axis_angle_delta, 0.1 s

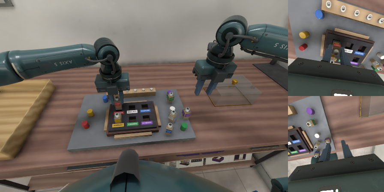R 425 -261 160, 0 1 -100, -1 -100 -1, 34. L 461 63 105, 1 0 -100, 0 -100 0, 25. Base. Camera 110 -8 479, 70 -7 -71, -10 -99 0

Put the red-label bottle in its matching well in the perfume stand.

right position: 0.0 0.0 0.0
left position: 0.0 0.0 -0.3; gripper: 0.0
base: 0.0 0.0 0.0
